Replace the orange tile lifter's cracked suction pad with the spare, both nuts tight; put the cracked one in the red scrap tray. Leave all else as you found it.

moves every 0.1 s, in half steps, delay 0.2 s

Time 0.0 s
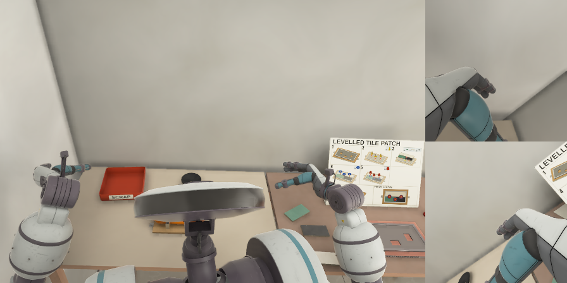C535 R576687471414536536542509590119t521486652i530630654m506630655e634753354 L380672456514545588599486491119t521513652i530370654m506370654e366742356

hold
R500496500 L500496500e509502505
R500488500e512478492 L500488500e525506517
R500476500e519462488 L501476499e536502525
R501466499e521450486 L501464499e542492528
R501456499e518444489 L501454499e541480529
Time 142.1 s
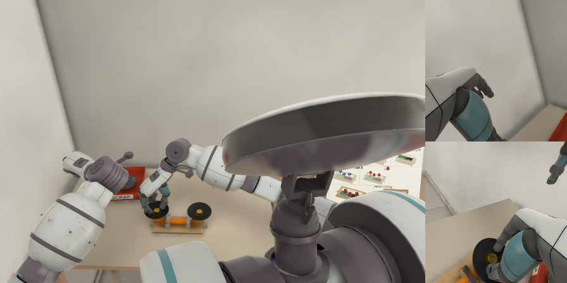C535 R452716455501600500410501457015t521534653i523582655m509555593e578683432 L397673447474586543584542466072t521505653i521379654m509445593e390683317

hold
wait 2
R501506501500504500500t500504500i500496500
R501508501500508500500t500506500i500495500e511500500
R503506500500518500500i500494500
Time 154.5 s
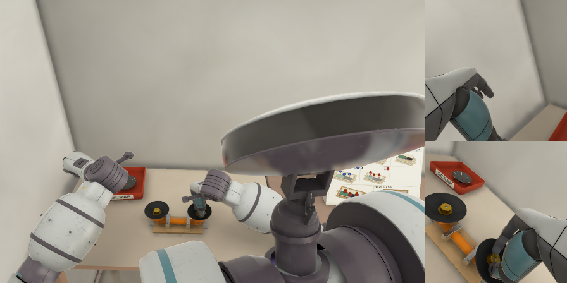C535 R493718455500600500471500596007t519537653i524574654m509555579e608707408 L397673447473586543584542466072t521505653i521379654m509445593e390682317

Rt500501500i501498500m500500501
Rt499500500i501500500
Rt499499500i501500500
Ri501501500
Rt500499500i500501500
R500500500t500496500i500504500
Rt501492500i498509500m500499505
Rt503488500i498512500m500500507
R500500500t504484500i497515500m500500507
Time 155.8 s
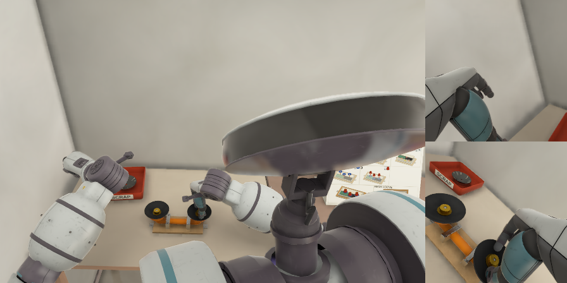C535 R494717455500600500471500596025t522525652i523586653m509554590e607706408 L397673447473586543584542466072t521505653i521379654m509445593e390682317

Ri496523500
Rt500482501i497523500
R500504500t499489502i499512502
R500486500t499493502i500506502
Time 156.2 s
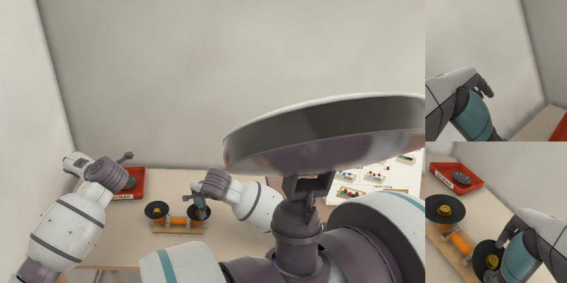C535 R494716455500600500471500596034t523519652i522593653m509554593e607706409 L397673447473586543584542466072t521505653i521379654m509445593e390682317

R501464501501502501500t499501501i501497501m500500499
R504436498509500505500t499510499i501488499m500499496
R510422495516500512500t500515498i501485498
R517426491525500517500t499499500i499505500m500500502e537490501
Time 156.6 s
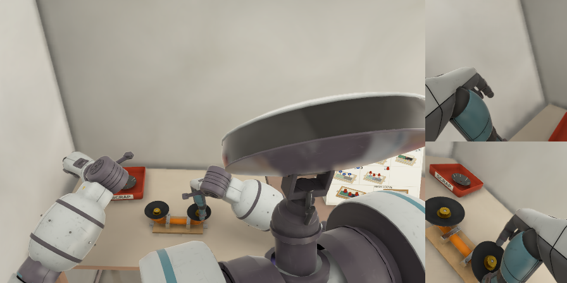C535 R494711455499600501472499596039t522516653i522596655m509554592e606705410 L397673447473587543584542466072t521505653i521379654m509445593e390682317

R521436489529500521500t500494501i499511501m500500503
R522448491531500523500
R522458491528500523500m500501501
R521468492525498520500
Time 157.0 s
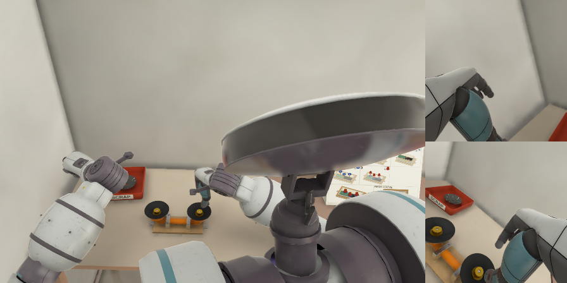C535 R497696454486597519473478594035t521519653i521597655m509554592e615704408 L397673447474586543584542466072t521505653i521379654m509445593e390682317

R518476492520498516500
R517484494515500511500
R514490497510500507500
R508498497504500504500
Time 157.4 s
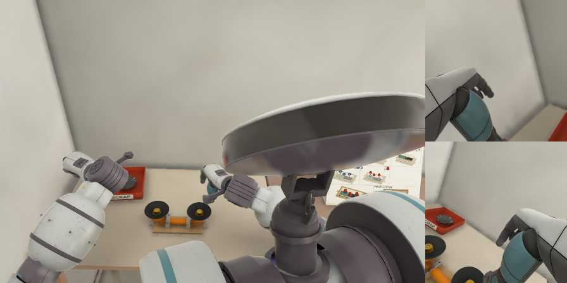C535 R500689453474590534477460589038t521518654i521598655m509555593e625705403 L397673447474586543584542466072t521505653i521379654m509445593e390682317

R503500500
hold
hold
hold
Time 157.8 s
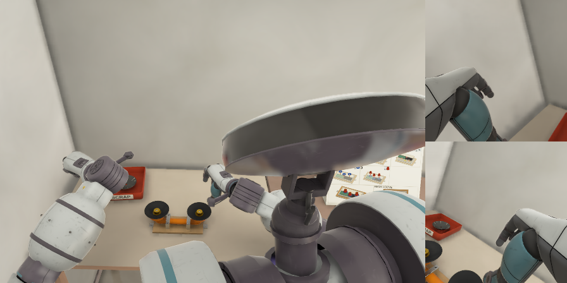C535 R502688453472588537478456587038t521518654i521598655m509555593e627705402 L397673447473586543584542466072t521505653i521379654m509445593e390682317

hold
hold
hold
hold
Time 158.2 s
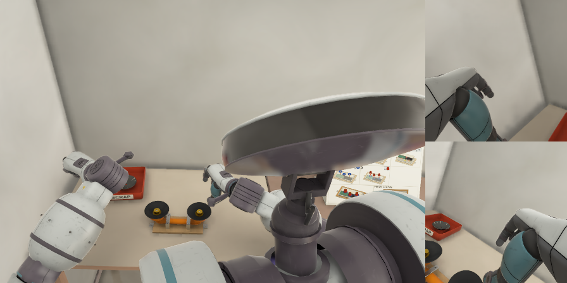C535 R502688453472589537478457587038t521518654i521598655m509555593e627705402 L397673447473586543584542466072t521505653i521379654m509445593e390682317

hold
hold
hold
hold
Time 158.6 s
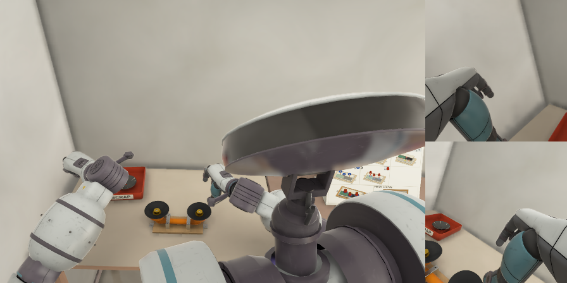C535 R502688453472589537478457587038t521518654i521598655m509555593e627705402 L397673447473586543584542466072t521505653i521379654m509445593e390682317

done
